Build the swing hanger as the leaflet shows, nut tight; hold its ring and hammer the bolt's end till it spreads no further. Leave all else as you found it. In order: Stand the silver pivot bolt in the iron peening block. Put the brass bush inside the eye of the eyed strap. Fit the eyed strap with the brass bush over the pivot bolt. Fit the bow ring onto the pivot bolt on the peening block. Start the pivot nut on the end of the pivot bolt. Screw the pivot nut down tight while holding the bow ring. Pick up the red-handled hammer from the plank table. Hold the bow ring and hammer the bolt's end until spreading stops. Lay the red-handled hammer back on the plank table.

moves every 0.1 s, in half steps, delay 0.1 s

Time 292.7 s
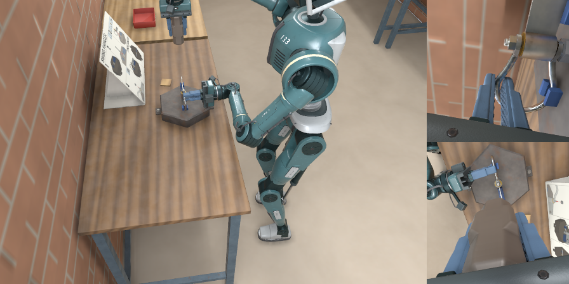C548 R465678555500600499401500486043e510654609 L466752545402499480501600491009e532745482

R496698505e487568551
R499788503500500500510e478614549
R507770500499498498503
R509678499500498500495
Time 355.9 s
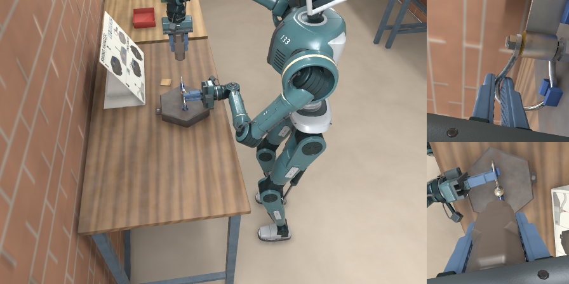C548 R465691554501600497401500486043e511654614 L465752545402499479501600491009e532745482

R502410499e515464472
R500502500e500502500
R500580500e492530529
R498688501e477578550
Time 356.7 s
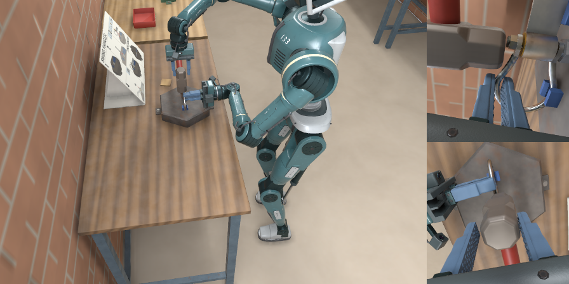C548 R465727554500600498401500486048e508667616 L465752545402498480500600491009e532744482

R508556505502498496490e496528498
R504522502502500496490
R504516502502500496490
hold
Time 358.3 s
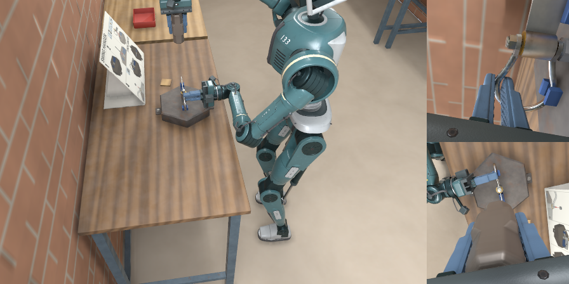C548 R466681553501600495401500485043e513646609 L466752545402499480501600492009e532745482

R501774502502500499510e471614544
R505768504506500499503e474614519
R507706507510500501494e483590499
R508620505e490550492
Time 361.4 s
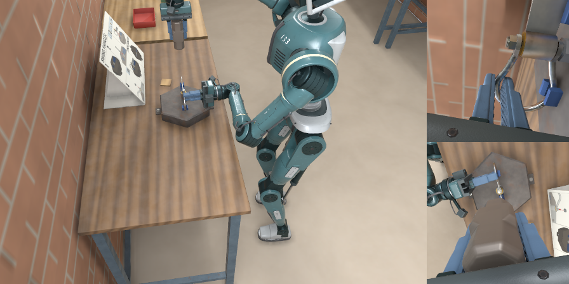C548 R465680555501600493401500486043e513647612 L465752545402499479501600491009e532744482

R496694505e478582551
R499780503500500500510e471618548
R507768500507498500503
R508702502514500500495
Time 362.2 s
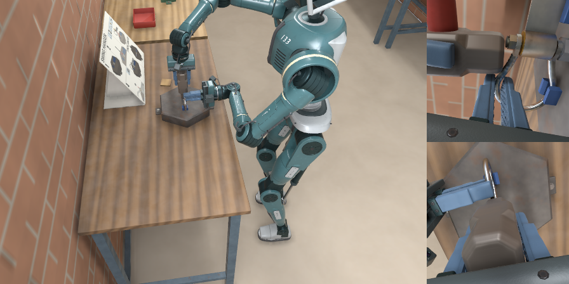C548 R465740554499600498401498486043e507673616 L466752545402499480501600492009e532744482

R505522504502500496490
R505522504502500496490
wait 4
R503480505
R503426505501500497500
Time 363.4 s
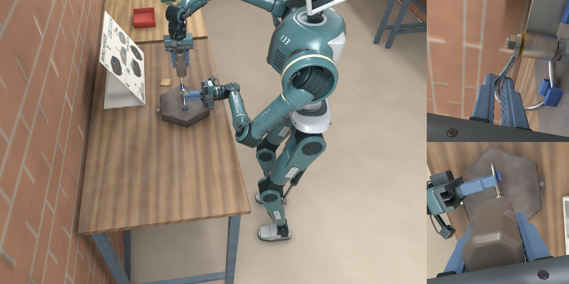C548 R465710555502600491401500486043e510661619 L465752545402499479501600491009e532745482

R501342497500500500500e519432455
R502418499e512464474
R501506502e500502504
R500584500e490536530
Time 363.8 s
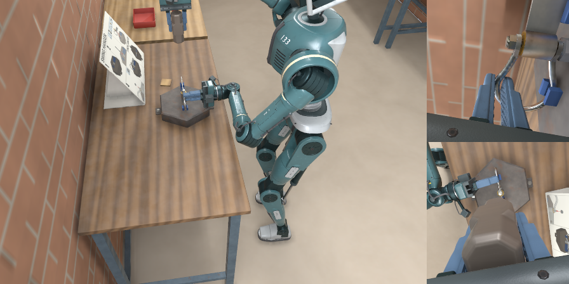C548 R466676555502599488401500486043e514646612 L466752545402499480501600492009e532745482

R498698501e480586550
R503782501502500499510e473620543
R507770500513498499503e474606504
R506680499523498502495
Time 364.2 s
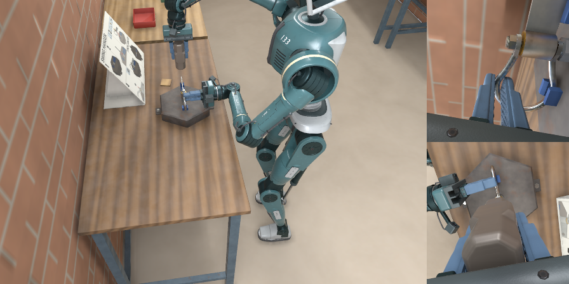C548 R465717555502599489401500486044e510664621 L466752545402499479501600491009e532745482

R507610496517500501495
R504556502507500500460
R500522504502500499460
R501500506502500499490
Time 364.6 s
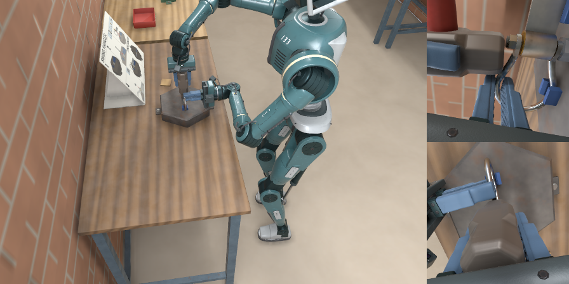C548 R465742554500600499401499486043e507673616 L466752545402499480501600492009e532745482

R500500504502500499490
R500500504502500499490
hold
hold
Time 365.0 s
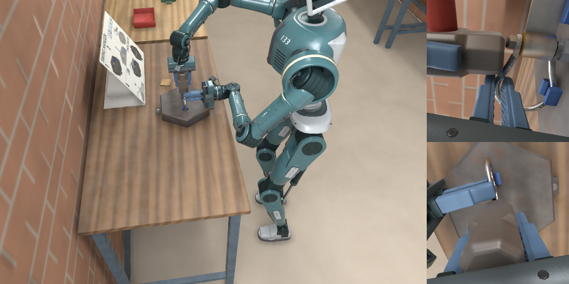C548 R465741554499600499401499486043e507673616 L466752545402499480501600491009e532745482

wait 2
R500458504
R499406506499500498500
R494328499487502498500
R496276498480502498500
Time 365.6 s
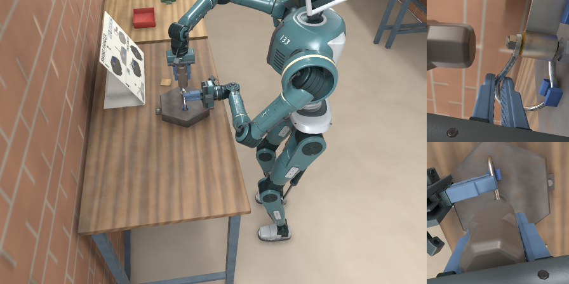C548 R465729555501600497401501486043e508669617 L465752545402499479501600492009e532745482

R497254499484500501500
R497270499
R501332497500500500500e522426456
R502410496e514458470
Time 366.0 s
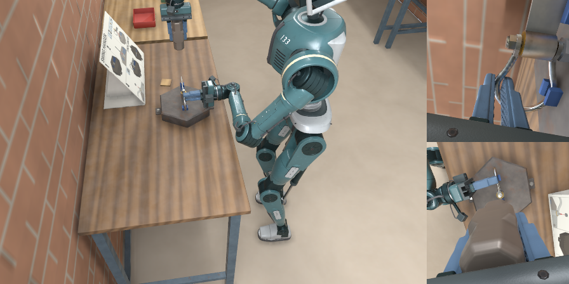C548 R465682555502599488401500486043e513651616 L465752545402499479501600491009e532745482

R500504500500500500500e499502503
R498582501e490536530
R499696503e478586549
R503782501503500501510e474618542
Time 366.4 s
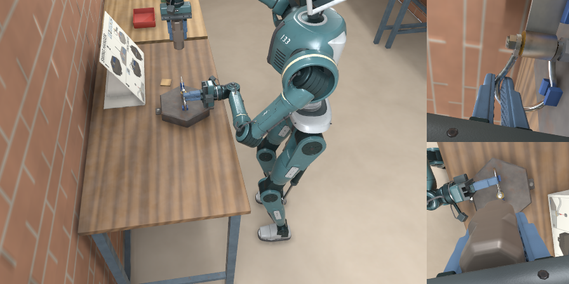C548 R465691554501599488401499486043e513650615 L466752545402499480501600491009e532744482

R507766500512500500503e474606504
R507682500522498501497
R506606499518498503495
R506552501507500500460
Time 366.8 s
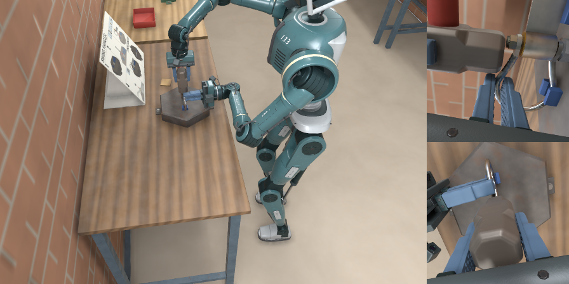C548 R465739554500600498401500486043e507671617 L466752545402499480501600491009e532744482

R503522505502500499460
R501506506502500496490
R501506506502500496490
R501506506502500499490
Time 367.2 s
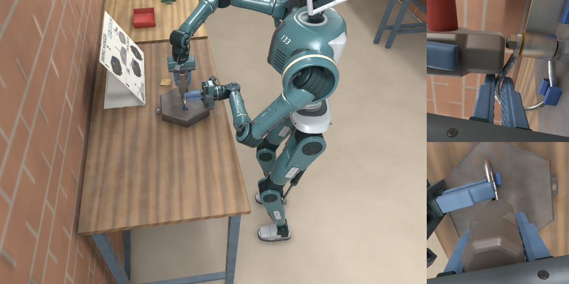C548 R465741554500600499401500486043e507673616 L466752545402499480501600491009e532745482

R501506506502500499500
hold
hold
hold
hold
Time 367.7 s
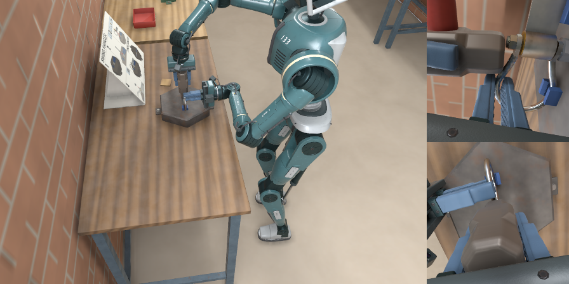C548 R465741554499600498401499486043e507673616 L466752545402499480501600491009e532745482

R500464504
R500412504501500497500
R494328499488502500500
R496270498480502498500
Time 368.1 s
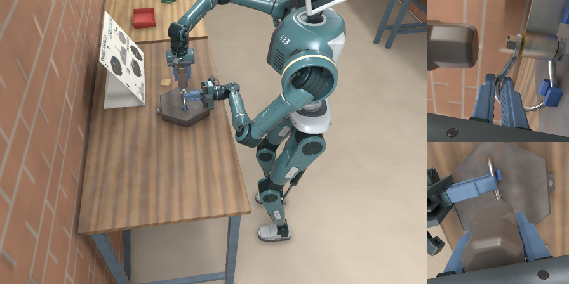C548 R465729555502600497401501486043e508670617 L465752545402499479501600492009e532745482

R497250499485500498500e529400489
R499270498e527404460
R501336497e520432457
R502412499e515464474
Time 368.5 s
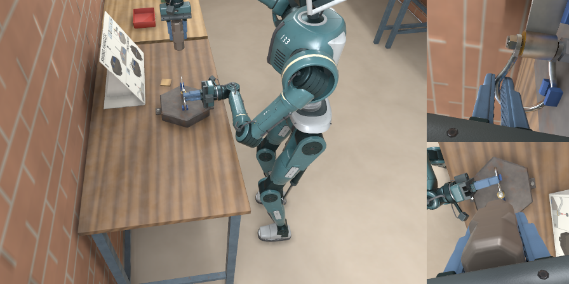C548 R465681554502599488401501486043e513651615 L465752545402499479501600491009e532745482

R500502500e503502505
R500582500e493534530
R500696500500500500500e481584552
R503782501503500501510e474620545
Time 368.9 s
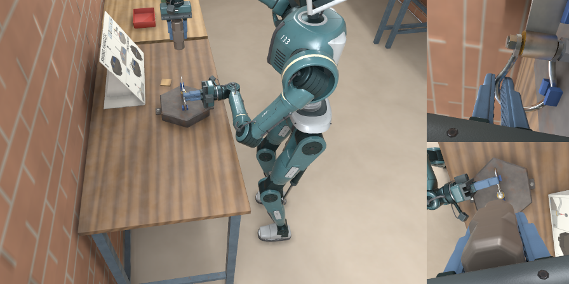C548 R465690554502599488401500486043e513650615 L466752545402499480501600492009e532744482

R506768501513500502503e474610507
R507696503523498502495e479576473
R507610500517498501500e486538471
R506546501508500497460e495518489
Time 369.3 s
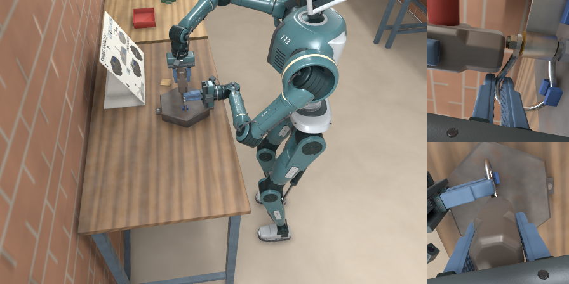C548 R465739554499600498401499486043e507672618 L466752545402499480501600491009e532744482

R502516503502500496460e499510498
R503516505501500497490e498504497
R503516505501500497490e500502500
R503516505502500496490e499506498
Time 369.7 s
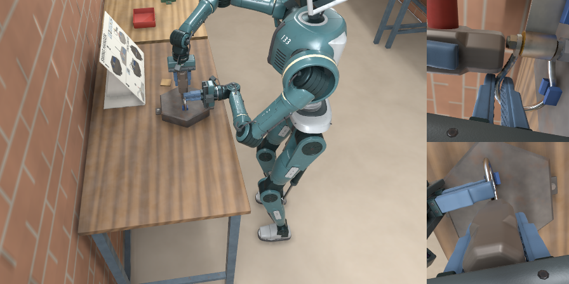C548 R465741554499600499401499486043e507673616 L466752545402499480501600491009e532745482

Re498508497
hold
hold
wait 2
R502472503
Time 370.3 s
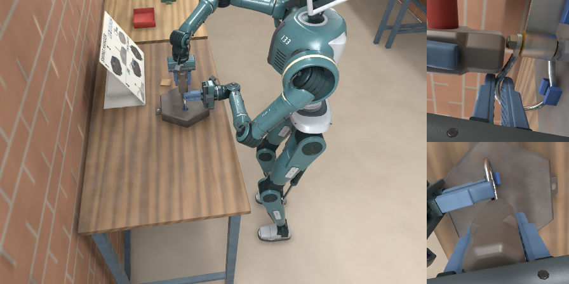C548 R465741554499600499401499486043e507673616 L466752545402499480501600491009e532745482

R500420504501500497500
R494332499490502499500
R496260498486502500500
R496242498488500500500
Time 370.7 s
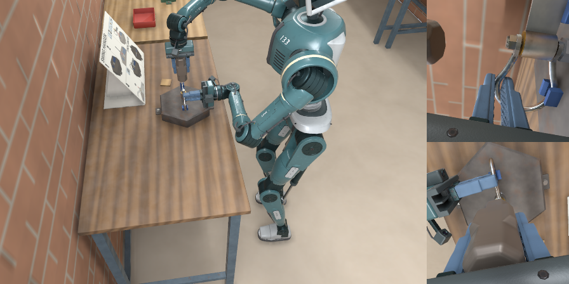C548 R465718555502600495401501486043e509666618 L465752545402499479501600491009e532745482

R499264498
R501338497
R502412499
R500504500e502498503
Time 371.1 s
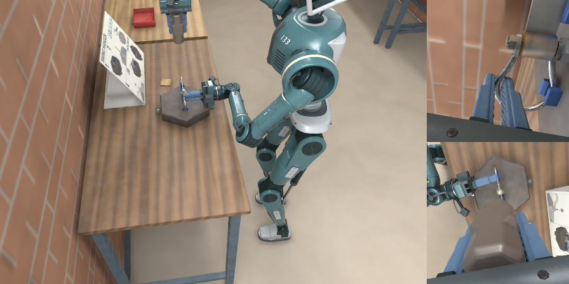C548 R466677554502600491401500486043e514647611 L466752545402499480501600492009e532745482

R500582500e492530529
R501688502e478578549
R503774501503500501510e473612543
R506764501509500499503
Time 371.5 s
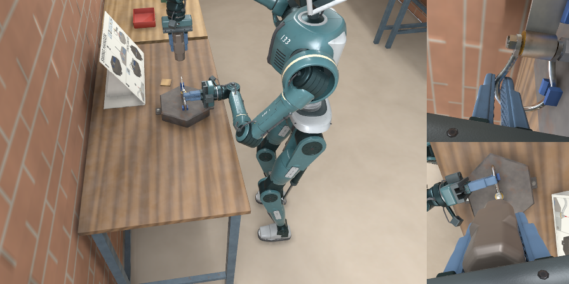C548 R465706554501600491401500486043e511655617 L466752545402499479501600491009e532745482

R507704503516500499494
R508622502514498500500
R507552503506498499460
R505520504502500496490
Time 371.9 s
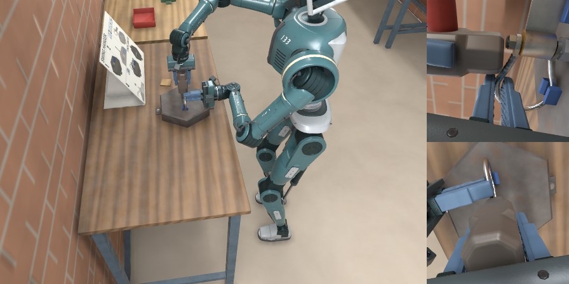C548 R465740554498600499401498486043e507673616 L466752545402499480501600492009e532745482

R505518504501500494490
R504518502502500496490
hold
hold
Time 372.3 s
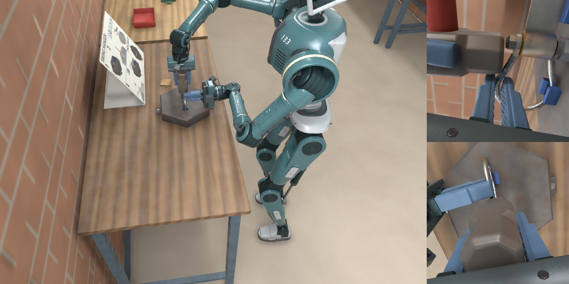C548 R465740554499600498401499486043e507673616 L466752545402499480501600492009e532745482

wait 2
R504474502
R502422503500500496500
R494332501487500498500
R495260503481500500500
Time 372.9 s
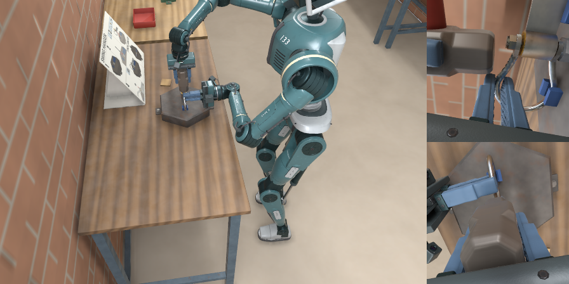C548 R465735555501600499401501486043e508670617 L465752545402499479501600492009e532745482

R497238502486500500500e530394491
R500264500e526400458
R501336497e519430455
R501412497e514464473
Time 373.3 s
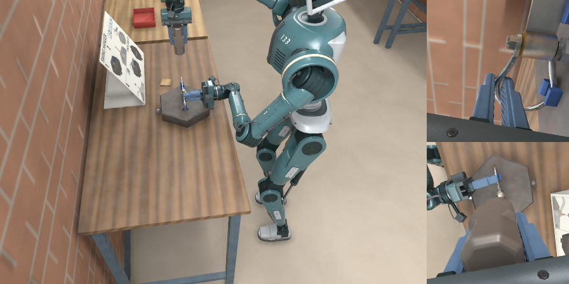C548 R465685556502599489401501486043e513650615 L465752545402499479501600491009e532744482

R500504500e501502502
R500582500e492534529
R501696502e480582550
R503784501503500501510e474618545
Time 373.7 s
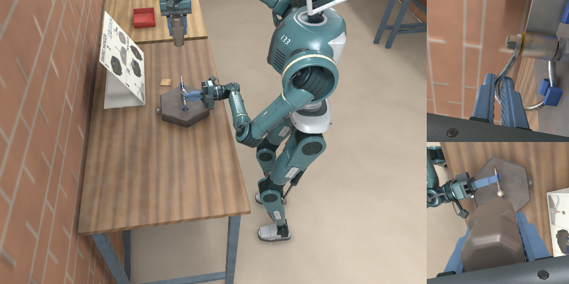C548 R465685555502599489401500485043e513650615 L466752545402499479501600492009e532745482

R508772497512500500503
R508682495520500502497
R507608496515498502489
R503544501
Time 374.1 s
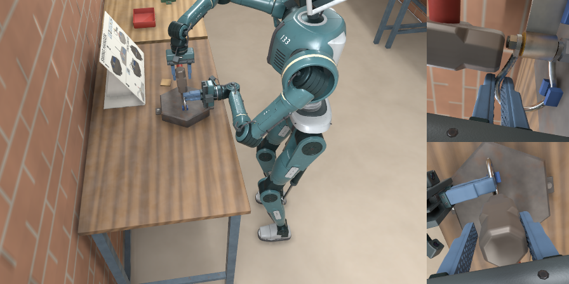C548 R465737555500600497401500486053e507672617 L465752545402499479501600491009e532745482

hold
hold
R503508501
R503508501502500499490
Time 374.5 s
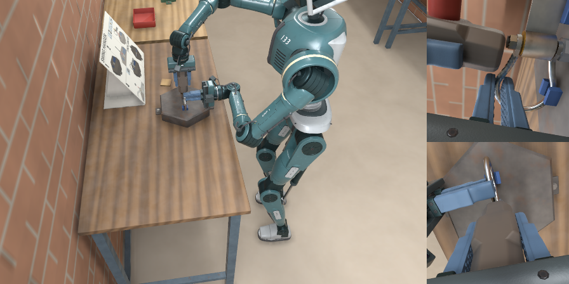C548 R465742555499600499401499485043e507674616 L466752545402499480501600491009e532745482

R503508501501500497490
R503508501501500497490
hold
hold
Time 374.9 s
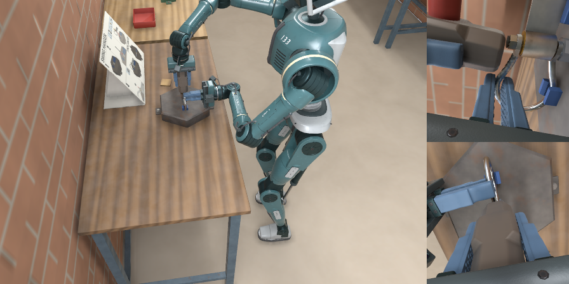C548 R465742554499600499401499486043e507674616 L466752545402499480501600491009e532745482

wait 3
R501464502
R501412502
R494332494508502502500
R498272489517500504500e517386456
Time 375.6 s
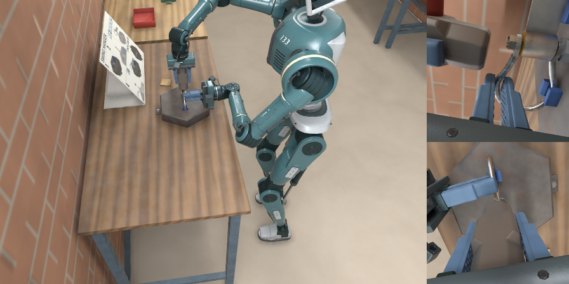C548 R465735555501600499401501486043e508670617 L465752545402499479501600492009e532745482

R498250489512500504500e527380448
R500268496e531400448
R500334500e526432455
R502412499e517464471
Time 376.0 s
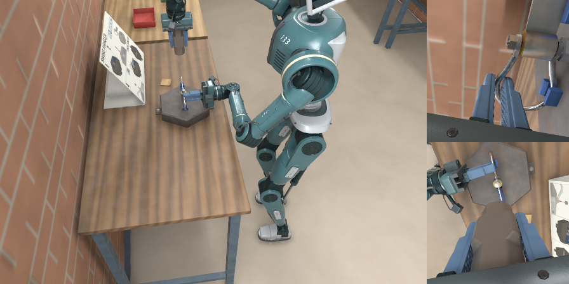C548 R465687553500600506401500486043e512648607 L465752545402499479501600492009e532744482

R500502500e501500502
R500584500e486534527
R499696503e471580544
R503780501500500500510e464618541
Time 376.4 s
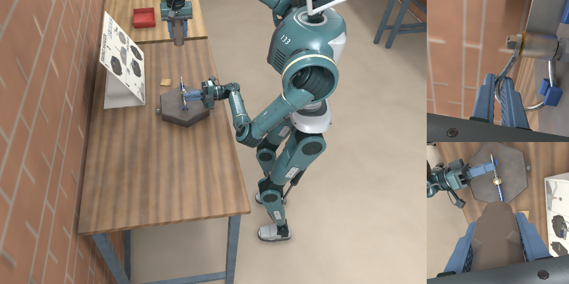C548 R466686553499600506401500486043e512648607 L466752545402499479501600492009e532744482

R508764505493498497503e473618533
R507690507488498496493
R505608508491500496500
R504546507497500499490
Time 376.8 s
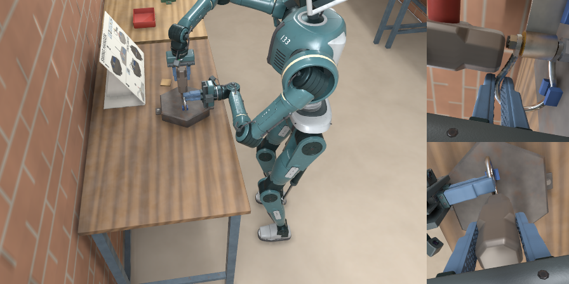C548 R465737554500600500401500486043e507671615 L466752545402499480501600491009e532745482

R502518503501500497460
R502516503502500496490
R502516503501500497490
R502516503501500497490
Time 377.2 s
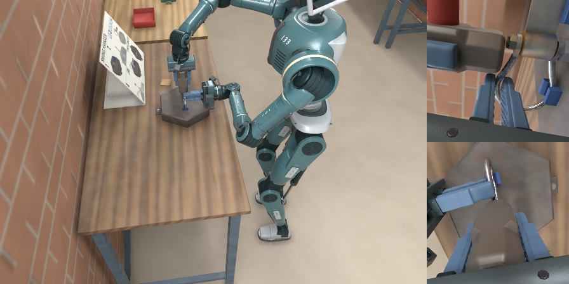C548 R465741554500600499401499486043e507673616 L466752545402499480501600491009e532745482

hold
hold
hold
hold
R502474503
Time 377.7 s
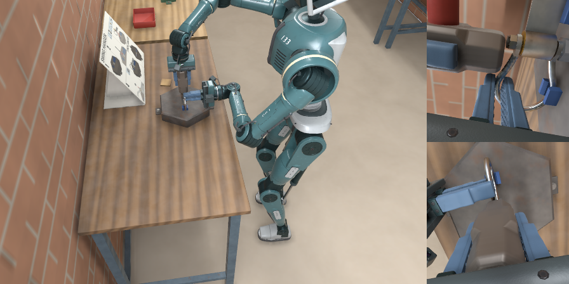C548 R465741554500600499401499486043e507673616 L466752545402499480501600491009e532745482

R501422502
R495332496498502501500
R496268493
R497242495499500503500e528386469
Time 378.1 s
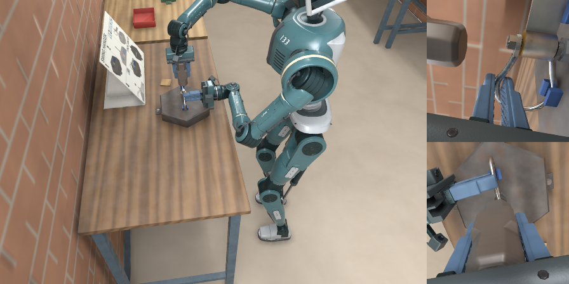C548 R465725555501600498401501486043e508666617 L465752545402499479501600492009e532745482

R501262497e530396453
R502328499e524428455
R503412498500500500500e514464470
R499504498e504502502
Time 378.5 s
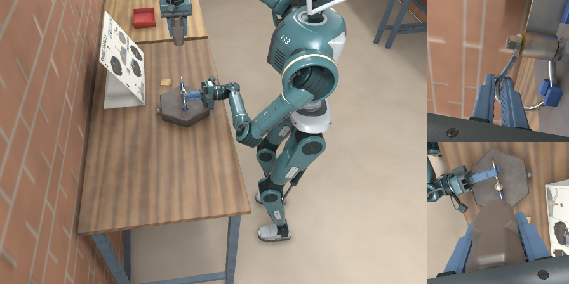C548 R466678554500600498401500486043e514646609 L466752545402499479501600491009e532744482

R498580501e491530527
R499688503e476578548
R503774501502500499510e468616543
R507768503502498499503e472618522
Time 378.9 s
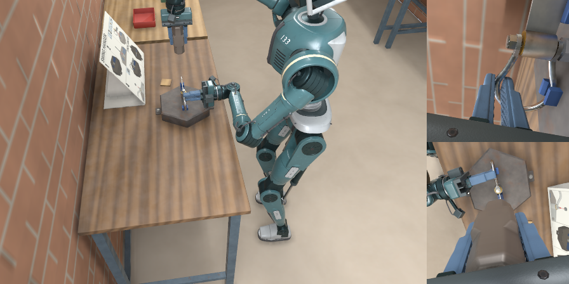C548 R465697554500600497401500486043e511653614 L466752545402499480501600491009e532745482

R506698506504498500496e482590502
R507620503e491556496
R504548500e498518497
Re500508500
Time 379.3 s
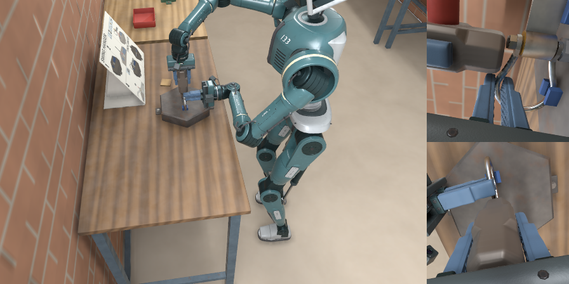C548 R465741554500600499401500486043e507673616 L466752545402499480501600491009e532744482

R502508503502500499460
R502508503502500499490
R502508503501500497490
R502508503501500497490
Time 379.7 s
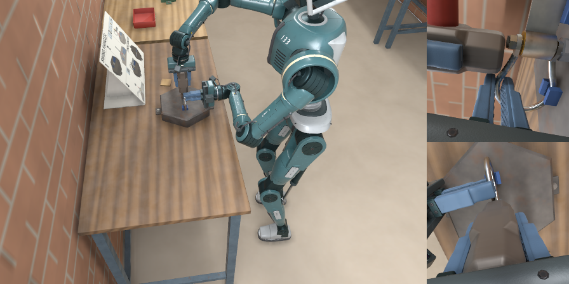C548 R465742554499600499401499486043e507673616 L466752545402499480501600491009e532745482

hold
hold
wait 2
R501464502
R499414503
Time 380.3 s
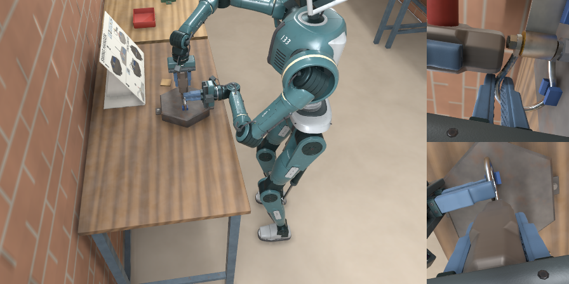C548 R465742554500600499401499486043e507673616 L466752545402499480501600491009e532745482

R495332496497500502500
R499270494496500500500
R497246495e528388469
R498266497e529398452
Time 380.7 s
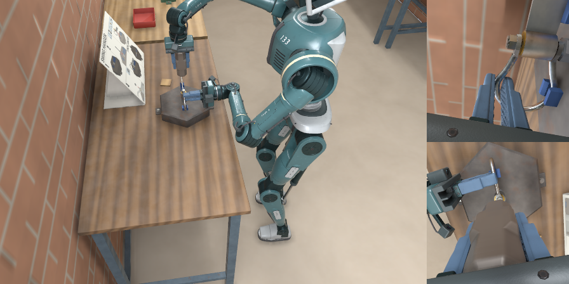C548 R465712554501600497401501486043e510660616 L465752545402499479501600491009e532745482

R501336497e522432456
R502414499e515466474
R500504500e504500502
R500584500e492532529
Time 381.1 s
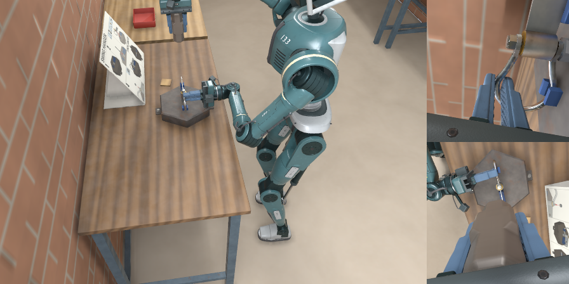C548 R466677554501600496401500485043e514645608 L466752545402499479501600492009e532744482

R500696500e476582548
R501782502501500502510e468618543
R507768503504500500503
R508694505506500499493
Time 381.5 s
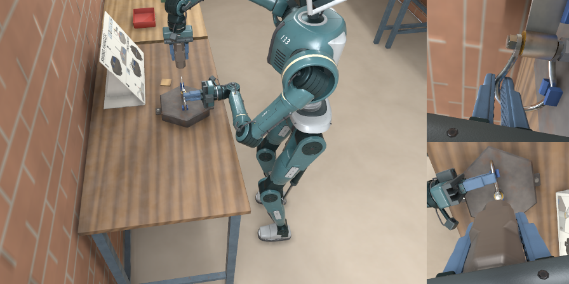C548 R465716554500600496401500486048e509661616 L466752545402499479501600491009e532745482

R507606503
R504540502
hold
R502512503502500499490
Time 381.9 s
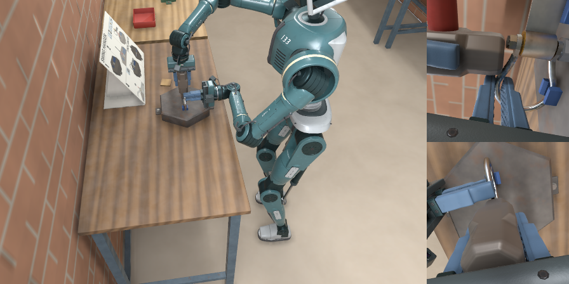C548 R465741554500600499401499486043e507673616 L466752545402499480501600491009e532745482

R502510503501500497490
R502508503501500497490
hold
hold
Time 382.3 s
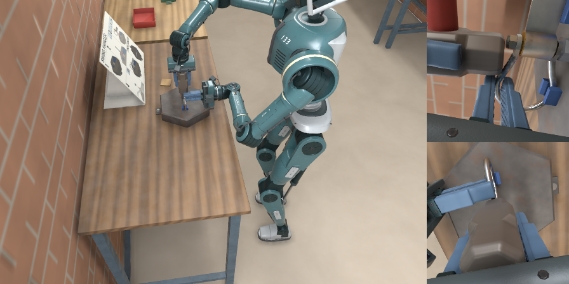C548 R465742554499600499401499486043e507673616 L466752545402499480501600491009e532745482

R502488503498500497500
R501470509493500497500
R496468524492500498500
R494474539493500500500
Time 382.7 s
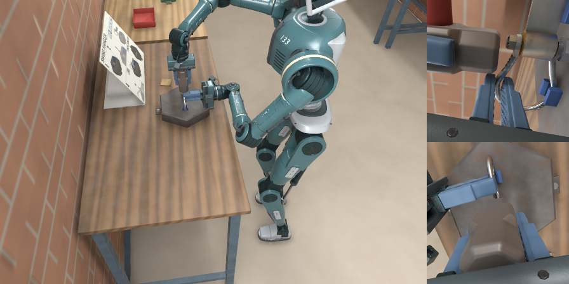C548 R465740555501600496401501486043e507673618 L465752545402499479501600492009e532745482

R494488546493500500500
R494492539
R498492523
R500490504500500500500
